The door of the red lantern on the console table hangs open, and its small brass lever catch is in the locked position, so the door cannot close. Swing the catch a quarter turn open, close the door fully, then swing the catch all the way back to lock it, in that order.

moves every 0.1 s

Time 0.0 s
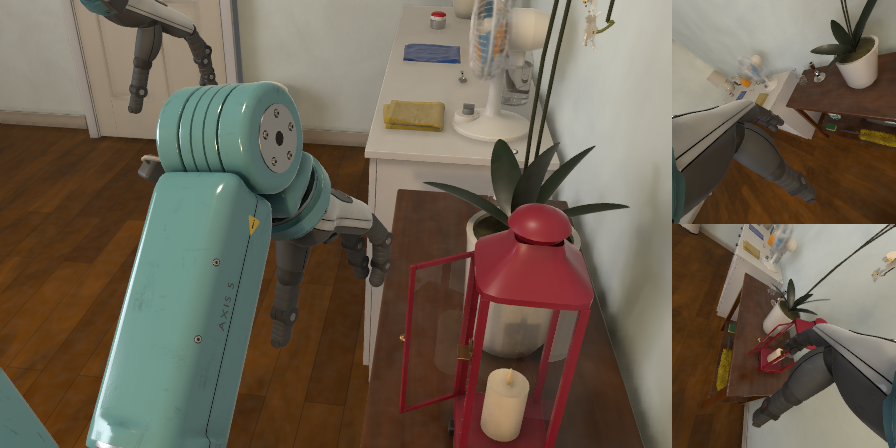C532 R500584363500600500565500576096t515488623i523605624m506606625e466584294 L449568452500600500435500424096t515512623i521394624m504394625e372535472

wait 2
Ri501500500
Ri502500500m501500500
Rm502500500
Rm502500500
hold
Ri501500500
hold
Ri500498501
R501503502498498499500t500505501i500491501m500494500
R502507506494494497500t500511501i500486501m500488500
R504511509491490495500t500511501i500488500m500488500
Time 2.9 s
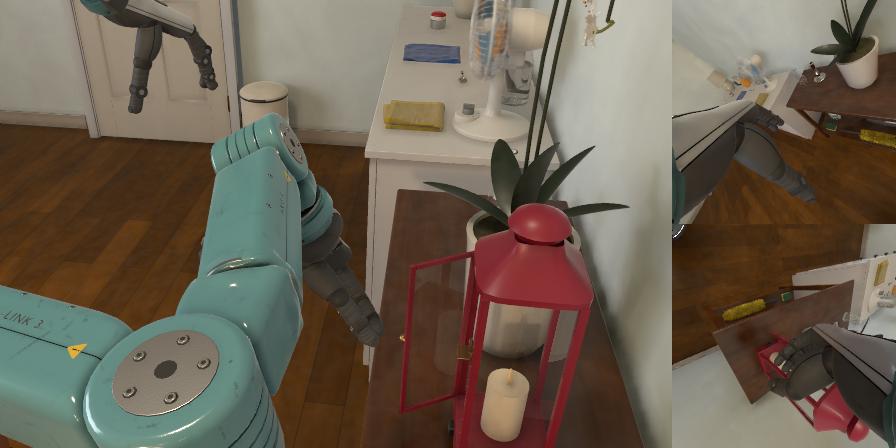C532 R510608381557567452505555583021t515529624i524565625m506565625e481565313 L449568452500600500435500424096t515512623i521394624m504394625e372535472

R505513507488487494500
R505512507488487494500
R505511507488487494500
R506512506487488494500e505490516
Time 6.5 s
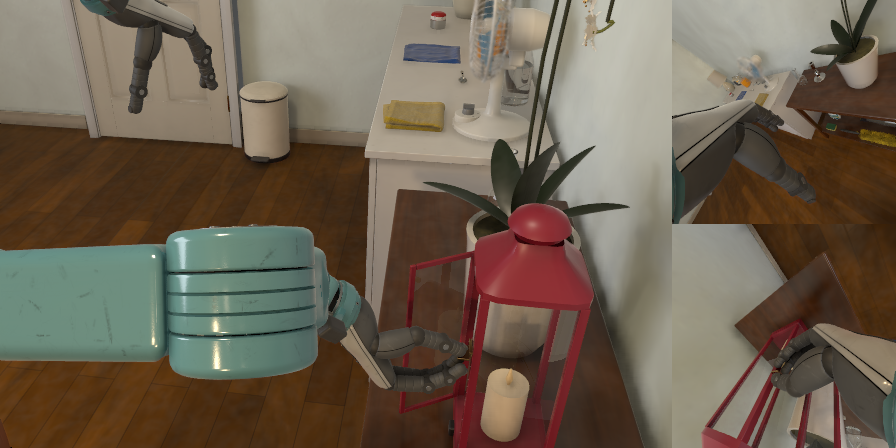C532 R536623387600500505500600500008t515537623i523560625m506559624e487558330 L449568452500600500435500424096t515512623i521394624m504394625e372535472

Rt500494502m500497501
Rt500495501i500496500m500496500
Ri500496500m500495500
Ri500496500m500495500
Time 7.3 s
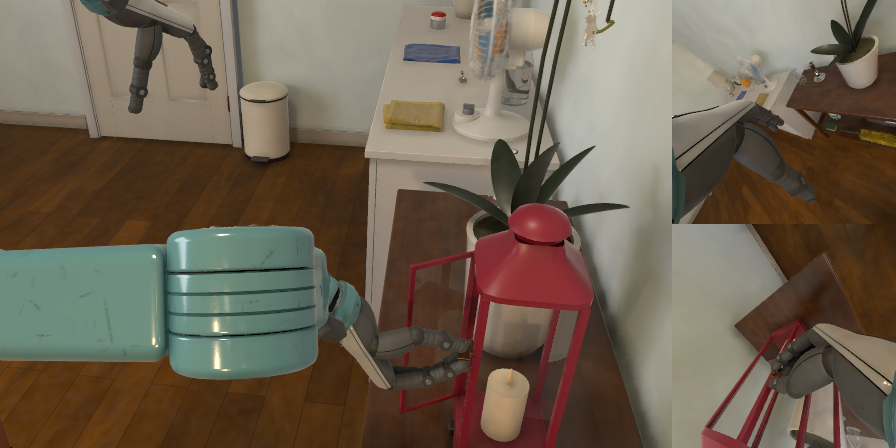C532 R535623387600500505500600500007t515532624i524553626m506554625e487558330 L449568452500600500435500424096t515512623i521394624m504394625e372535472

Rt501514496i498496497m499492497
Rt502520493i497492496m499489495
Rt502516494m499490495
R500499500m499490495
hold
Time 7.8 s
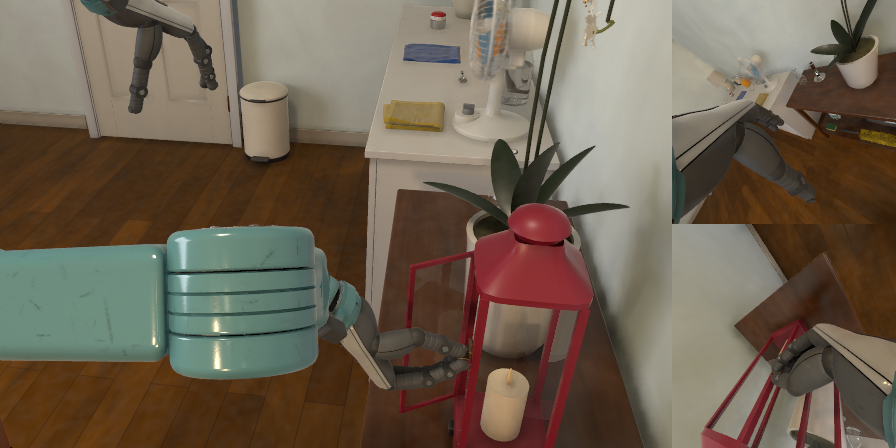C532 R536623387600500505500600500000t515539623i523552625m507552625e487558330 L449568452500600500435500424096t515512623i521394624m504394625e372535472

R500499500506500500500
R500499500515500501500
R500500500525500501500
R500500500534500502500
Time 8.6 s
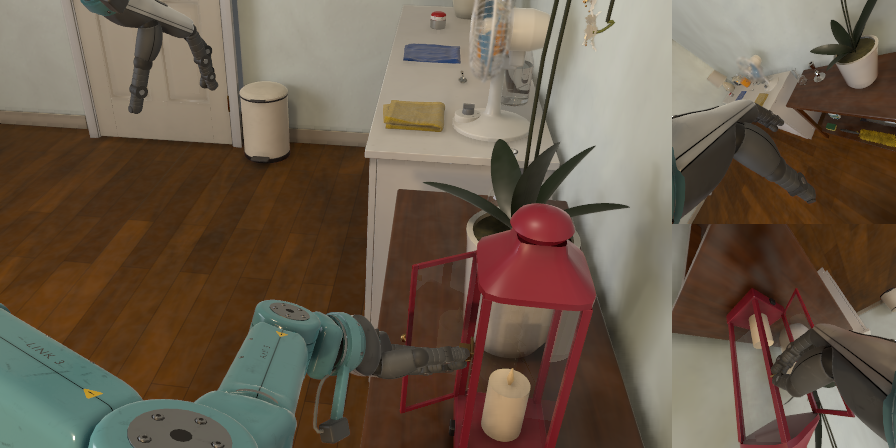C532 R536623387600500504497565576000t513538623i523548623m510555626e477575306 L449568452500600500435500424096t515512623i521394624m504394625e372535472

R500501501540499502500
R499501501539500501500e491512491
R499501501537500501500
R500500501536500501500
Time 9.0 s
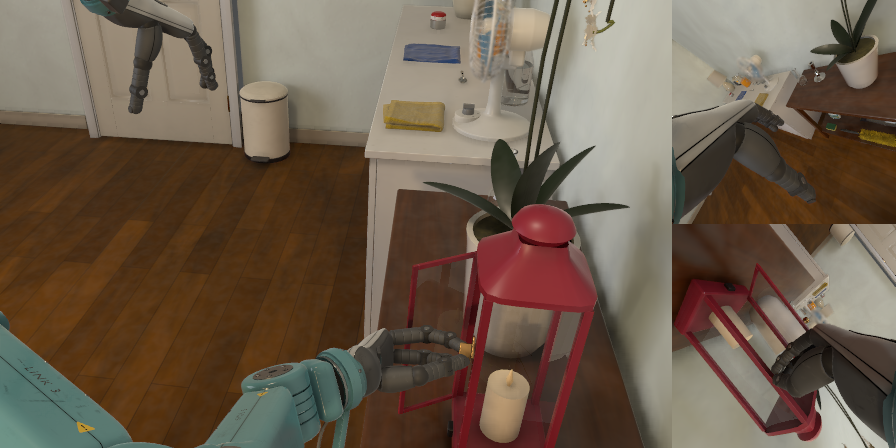C532 R536624387600500503497516599000t513538623i523549623m503553625e474580302 L449568452500600500435500424096t515512623i521394624m504394625e372535472

R500499502535499501500
R500498503537499501500e527477546
R498499504539499502500e527488555
R498499503534499502500e521496551
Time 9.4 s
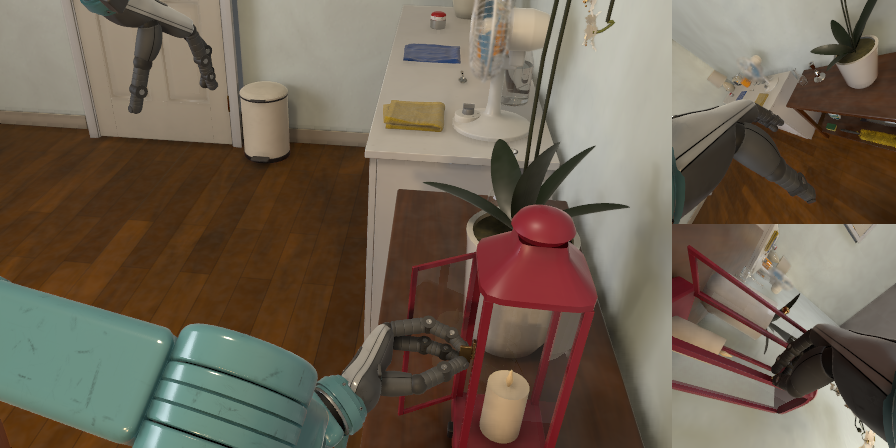C532 R536624388600500505495464593000t512537623i523548623m503553625e485571319 L449568452500600500435500424096t515512623i521394624m504394625e372535472

R499500502526500502500t506517494i500499500e516496551
R500499500515501501500i499497499m502488494e510495539
R500498500506501500500
hold
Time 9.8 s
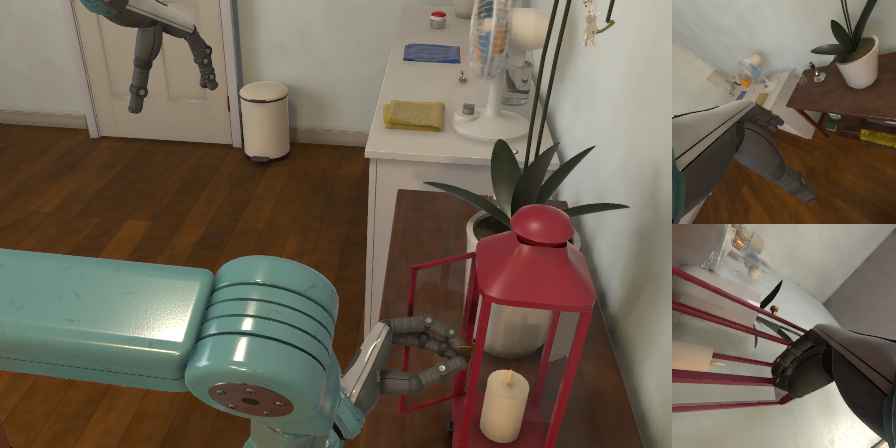C532 R535624389600500505496448585000t511536623i522546622m506554626e489570334 L449568452500600500435500424096t515512623i521394624m504394625e372535472

hold
Rt508518493m499487493
hold
Rt505510497i500499499m500492496
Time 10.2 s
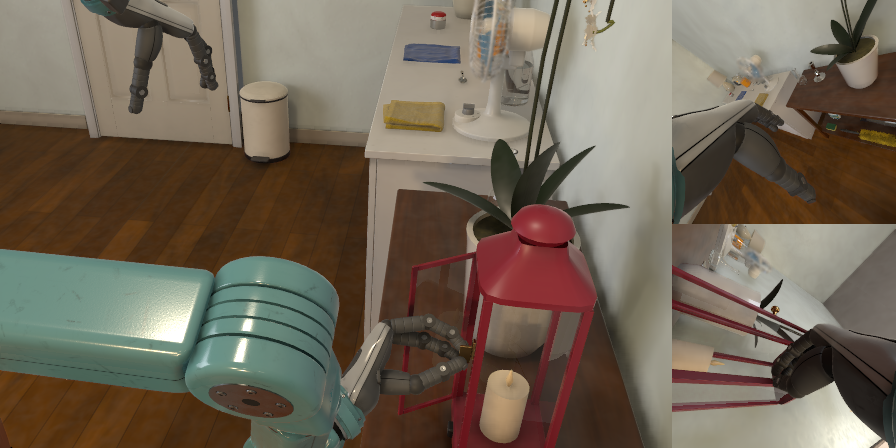C532 R536624388600500505496448585000t511536623i522546622m503554626e489570334 L449568452500600500435500424096t515512623i521394624m504394625e372535472

Rt501501500i500501500m502499500
Rt501500500m502501500
R500500500t501499500i500502501m501502500
Rt501499500i500503501m500502500
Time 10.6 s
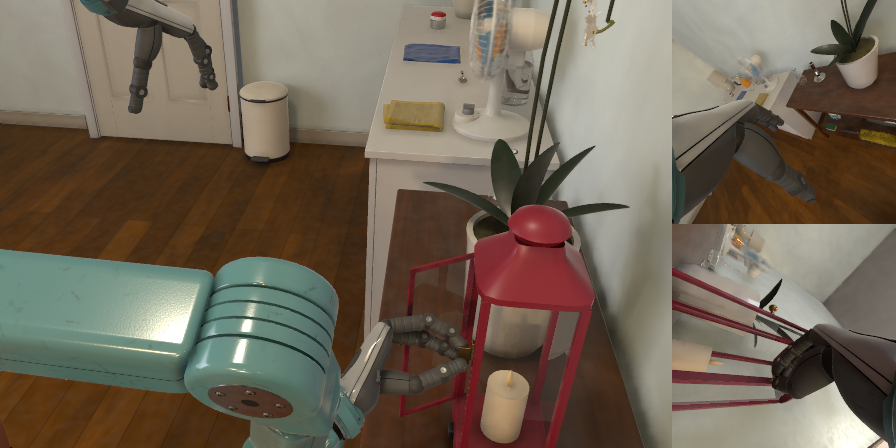C532 R536624388600500504496448585003t511534624i522547623m506556626e489570334 L449568452500600500435500424096t515512623i521394624m504394625e372535472

Rt501498500i500504501m500503500
Rt502496500i501509501m500508499
Rt503496500i501510501m501506499
Rt503498501i502509502
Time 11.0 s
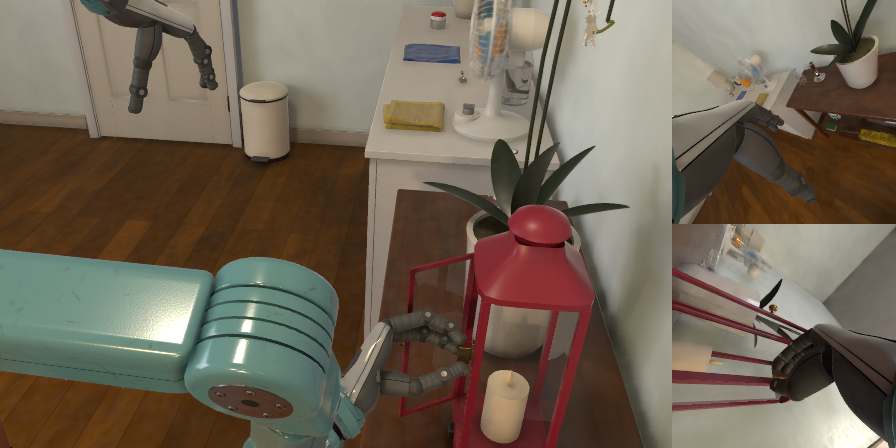C532 R536624388600500504496448585015t513530624i523557624m506562625e489570334 L449568452500600500435500424096t515512623i521394624m504394625e372535472

Rt502501500i501506501
R498499500498500500500t501499500i501507501m500503500
R493498500495500500500
R488496500490500500500
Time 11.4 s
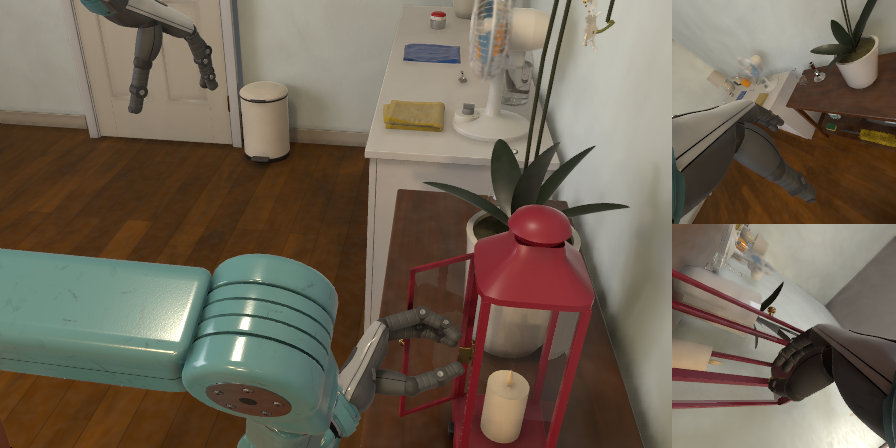C532 R534623388600500504496452588021t515529624i524565625m506565625e489569334 L449568452500600500435500424096t515512623i521394624m504394625e372535472

R482495501485500499500e499482499
R475495503483500499500
R468496507484500499500
R465497514486500499500e501494503
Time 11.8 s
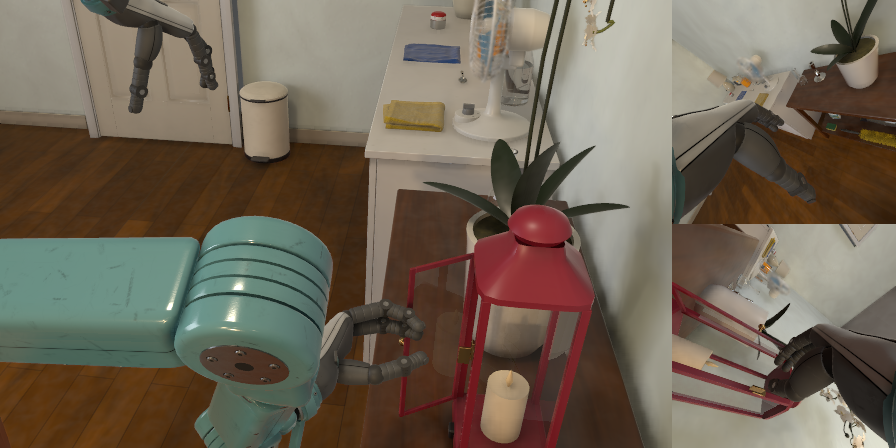C532 R522622391600500505496474597022t515529624i524565625m506566625e488562334 L449568452500600500435500424096t515512623i521394624m504394625e372535472

R468499522486500499500e503501511
R477501530487500499500e505498524
R492502536488499500500
R505500536489500500500
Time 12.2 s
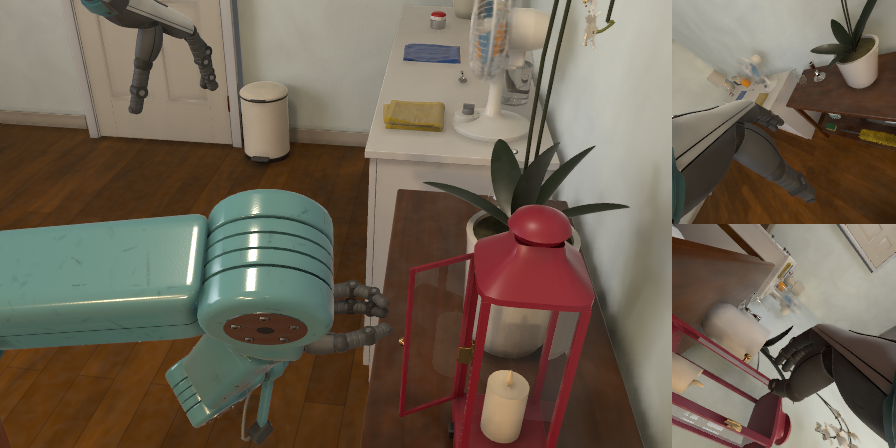C532 R515622404600500505495493600022t515529624i524565625m506566625e489562343 L449568452500600500435500424096t515512623i521394624m504394625e372536472

R513498531492500499500
R516500521495499500500
R518501507
R519500493499500500500e499494491
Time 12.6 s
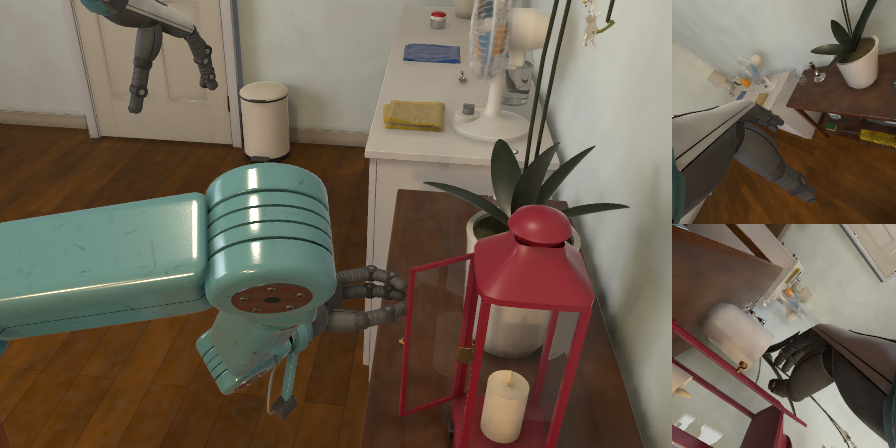C532 R522622410600500505495499600022t515529624i524565625m506566625e489559348 L449568452500600500435500424096t515512623i521394624m504394625e372535472

R518499483e498495485
R517499478e498495479
R516501477e498498476
R513499476e497495478
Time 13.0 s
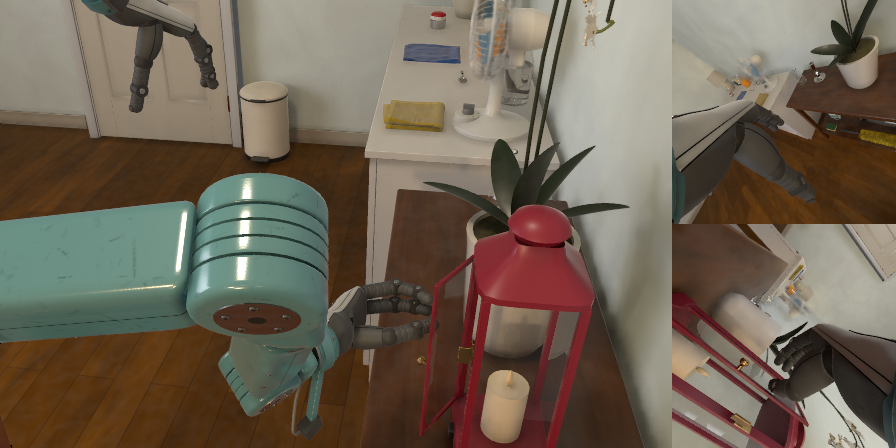C532 R529621401600500505495500600022t515529624i524565625m506566625e488557340 L449568452500600500434500424096t515512623i521394624m504394625e372534472

R506501473
R504501475
R506500477
R508500479
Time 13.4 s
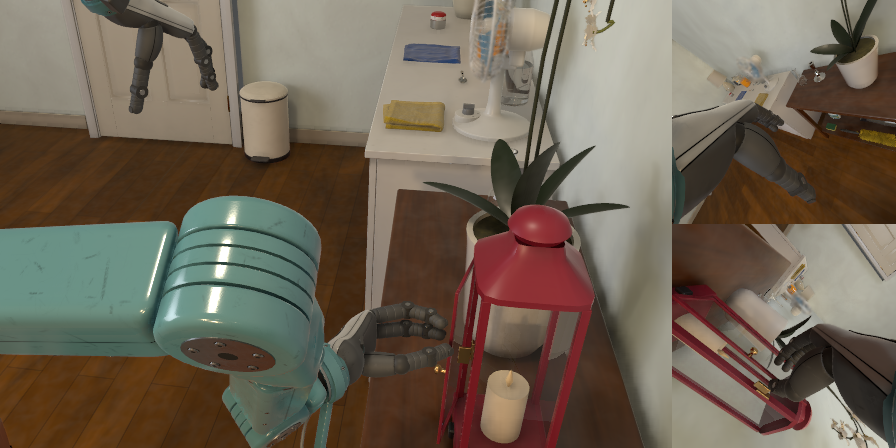C532 R531622391600500505495500600022t515529624i524565625m506566625e486556331 L449568452500600500435500424096t515512623i521394624m504394625e372535472

R511500485e497496493
R512500491
R512500495
R510499497
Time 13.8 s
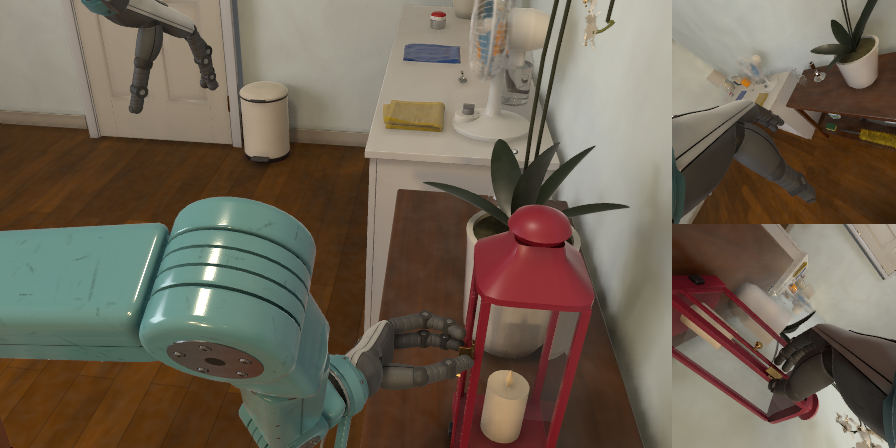C532 R536622387600500505495500600022t515529624i524565625m506566625e485555328 L449568452500600500435500424096t515512623i521394624m504394625e372535472

R507500498
R506500499
R504500500
R503500500
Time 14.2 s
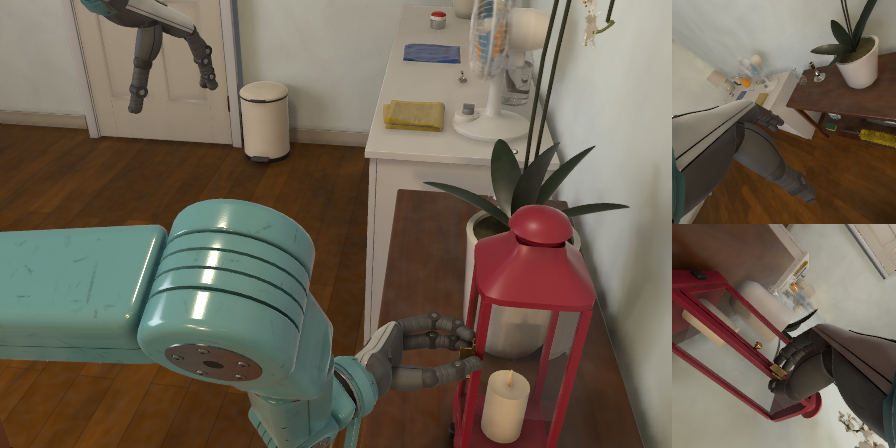C532 R538622387600500505495500600022t515529624i524565625m506565625e485555328 L449568452500600500435500424096t515512623i521394624m504394625e372535472

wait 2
R500500500
hold
R499500499500499500500
R497500499500497500500
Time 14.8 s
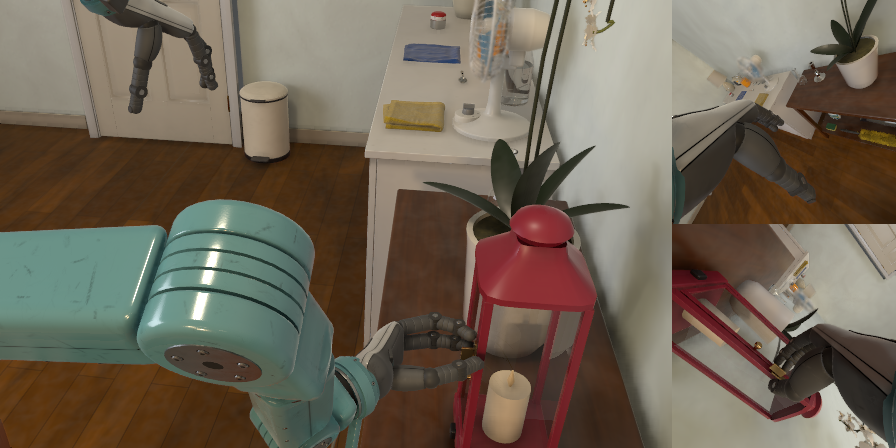C532 R539622387600500505495500600022t515529624i524565625m506565625e485555328 L449568452500600500435500424096t515512623i521394624m504394625e372535472

R495501499500497500500i500499500m500499500
R493501500500498500500t501504499i500498499m500498499
R494500500t500500501i500499500m500499500
Rt501502500i500499500m500499500
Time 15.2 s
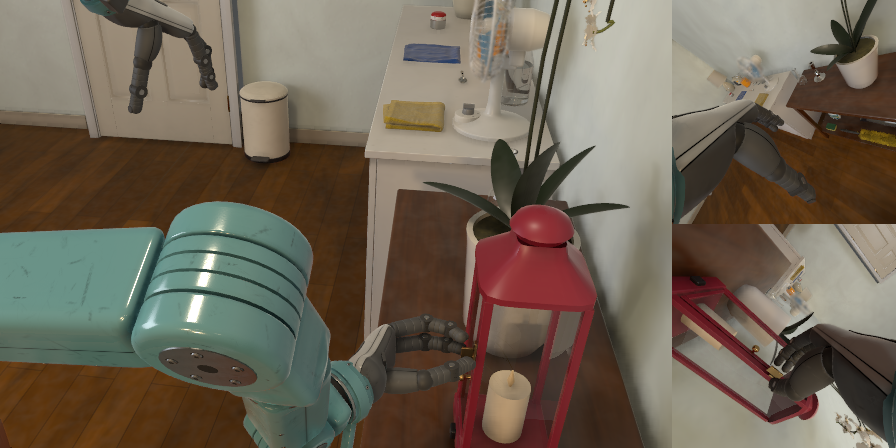C532 R536622386600500508492500600019t515530624i524564625m506564625e485555327 L449568452500600500435500424096t515512623i521394624m504394625e372535472

R499500500t501509498i499496499m500496499
Rt500503500i500497500m500497500
Rt500502501i500497501m500496501
Rt499500501m500497501
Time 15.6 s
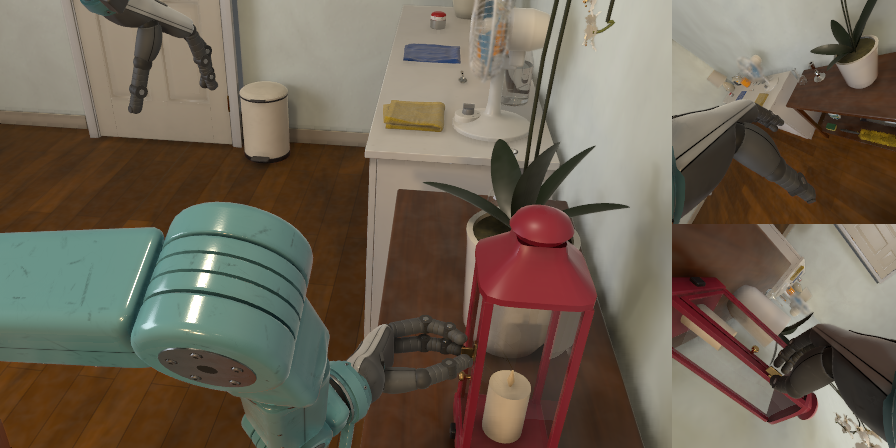C532 R536622386600500508492500600012t515534624i524561625m506561625e485555327 L449568452500600500435500424096t515512623i521394624m504394625e372535472

Rt500503500i500496500m500496500
Rt500504500i500494500m500495500
Rt500504500i500494500m500495500
Rt500503500i500494500m500495500
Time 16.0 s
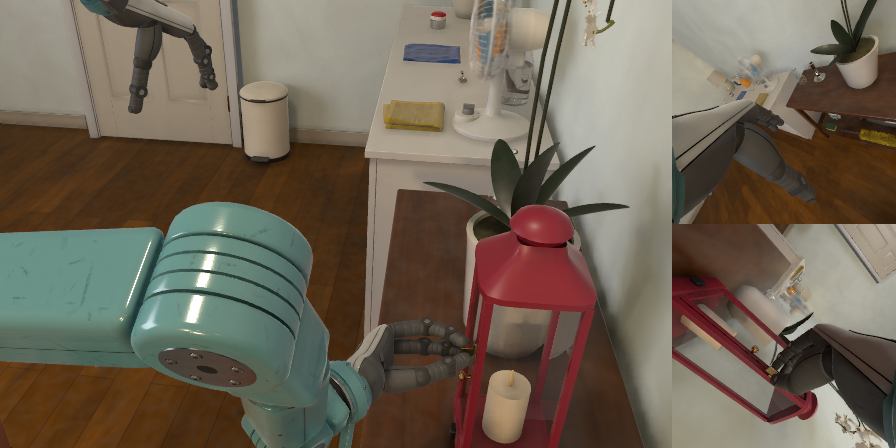C532 R536622386600500508492500600004t515537624i524556626m506556626e485555327 L449568452500600500435500424096t515512623i521394624m504394625e372535472

Rt500504500i500494499m500500499
R500500500499500500500t500501500i500498499m500499499
R500500500492500500500t501508497i499495498m500496498e499487509
R500500500482500499500t502516494i497492497m500492497
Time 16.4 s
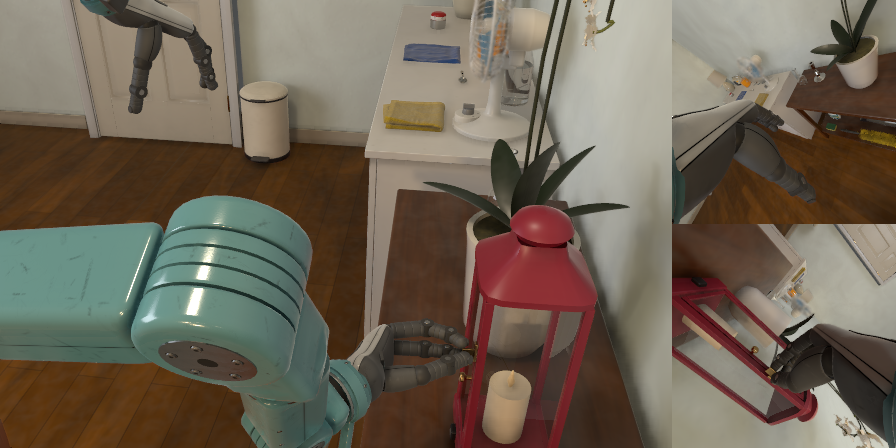C532 R536622387600500509492504600000t515539624i524554626m506554625e485553328 L449568452500600500435500424096t515512623i521394624m504394625e372535472

R500500500473500498500t502520491i497489495m499491495e496469531
R500500500467500497500t502519492i497488495m499492496e493465533
R500500501463501497500t501519492i497487495m499493497e491471526
R500501501462501497500i496485494m500496499e490475522
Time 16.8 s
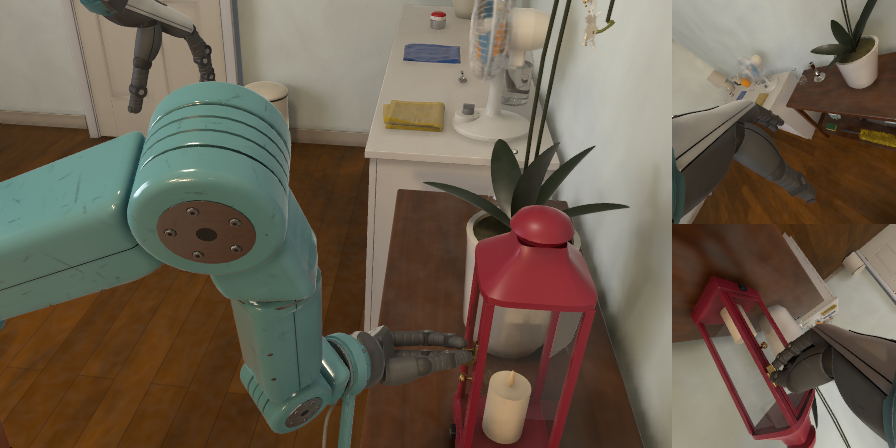C532 R536622387600500508493548587000t518540624i525555626m506549623e482540340 L448568452500600500435500424096t515512623i521394624m504394625e372535472

R500501501463500497500e490479527
R500501501463500497500e489480534
R500501502463500497500e489485536
R500501501462500497500t498520492m500499500e493493527
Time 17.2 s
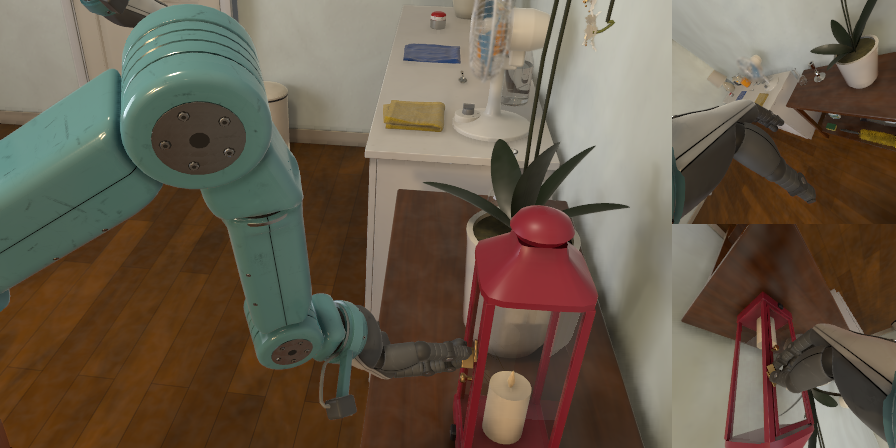C532 R536622387600500508496587550000t518540624i524555626m506548623e478532352 L449568452500600500435500424096t515512623i521394624m504394625e372535472

R500501501462500496500e499501516
R500501501463500496500e504508512
R500501500462500497500e506512513
R500501500462500497500t496520491m500499499e507516515
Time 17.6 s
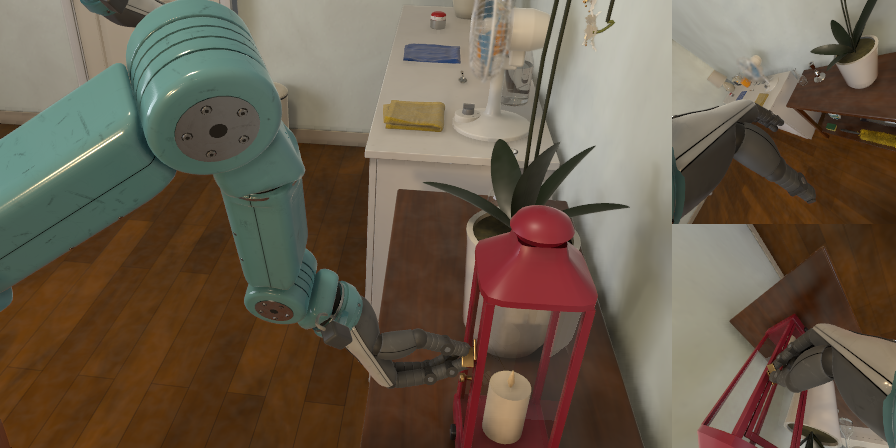C532 R536623388600500509500600497000t518540624i524556626m506548624e479534358 L449568452500600500435500424096t515512623i521394624m504394625e372535472

R500502500462500496500e509521516
R500502499463500496500e510524515
R500501499469500497500e508522513
R500501500477500498500e506517509
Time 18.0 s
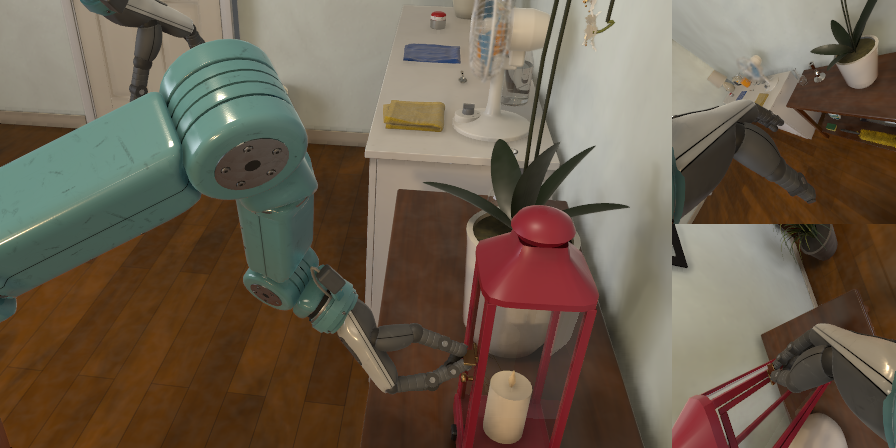C532 R536623387600500508504586449000t517543623i524556626m506548623e482543364 L449568452500600500435500424096t515512623i521394624m504394625e372535472

R500500500487500499500t501516493i497486494m499495497
R500499500495500499500i498489496
hold
hold
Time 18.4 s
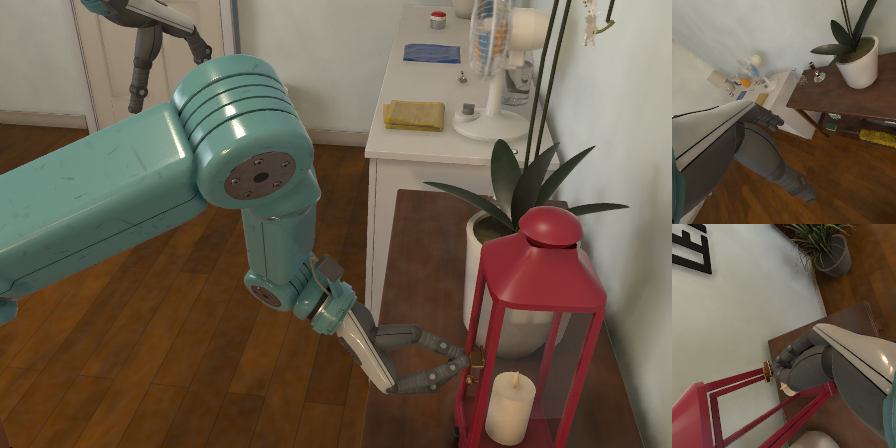C532 R536624387600500508505579439000t516546622i524552626m505548623e483545366 L449568452500600500435500424096t515512623i521394624m504394625e372535472

hold
R498499500e502503496
R494499500t500508497i497492497m500498499e503503493
R490500500503500500500t499496501i500502499m501507501e505505487
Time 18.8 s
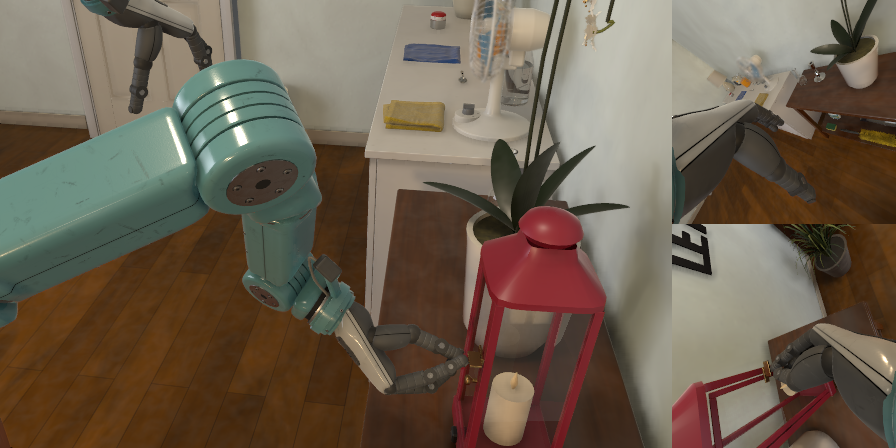C532 R535624387600500508505579439000t516546622i525552626m505548623e484546365 L449568452500600500435500424096t515512623i521394624m504394625e372535472

R485499501507500500500t498481502i501514500m500514502e506506482
R476499501510500501500t498474502i501521500m500524502e507509477
R469500502512500501500t499473502i499522500m500525502e506508479
R465501502513500501500i498516500
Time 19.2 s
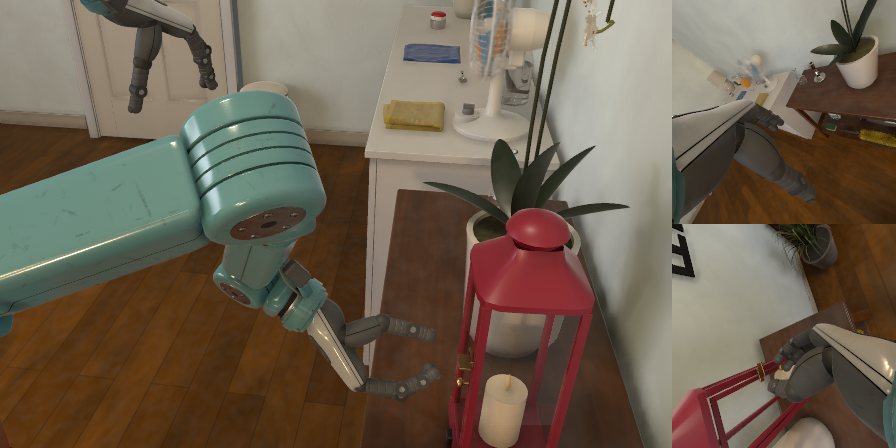C532 R525623388600500508504587450034t515523624i525572626m506571625e486549356 L449568452500600500435500424096t515512623i521394624m504394625e372535472

R465500502513500501500
R471499502510500501500i500503500
R479500501507500501500
R490501501
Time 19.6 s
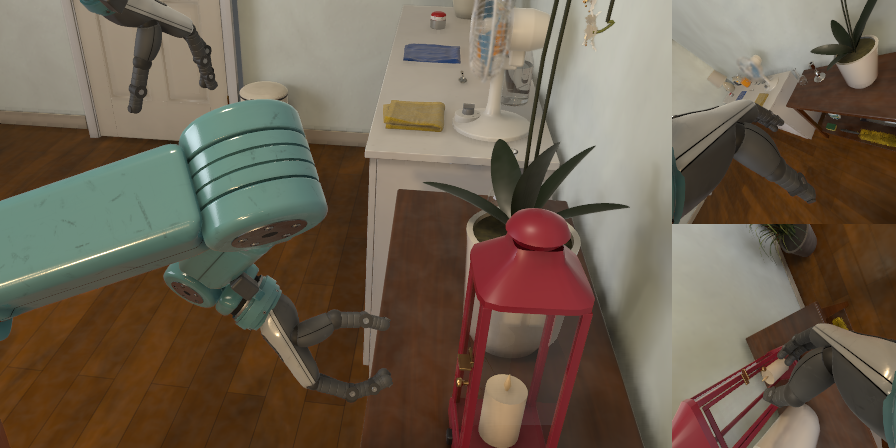C532 R513623389600500508503593464050t515515625i524580626m506579626e486549355 L448568452500600500435500424096t515512623i521394624m504394625e372535472

R497501500
hold
hold
hold
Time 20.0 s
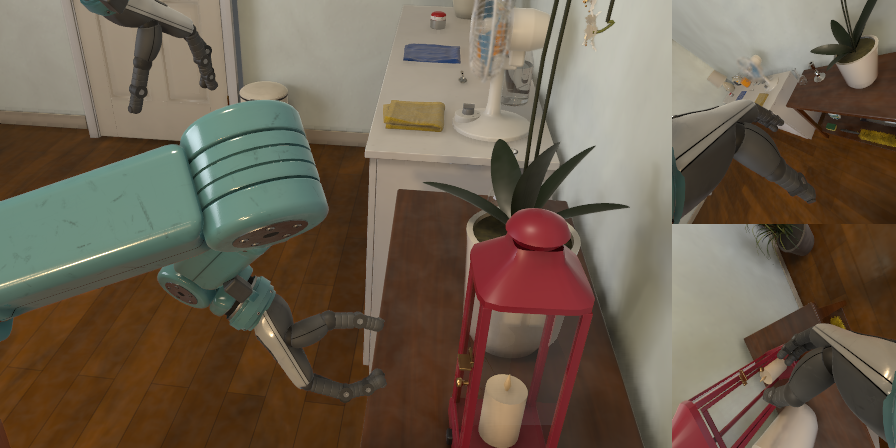C532 R512623389600500508503594465050t515514625i524580626m506579626e486550355 L449568452500600500435500424096t515512623i521394624m504394625e372535472

hold
hold
hold
hold
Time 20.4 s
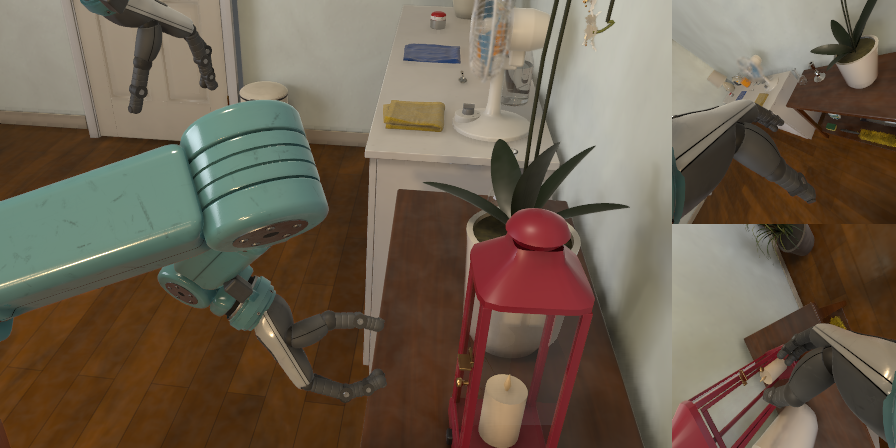C532 R512624389600500508503594465050t515514625i524580626m506579626e486550355 L449568452500600500435500424096t515512623i521394624m504394625e372535472

done
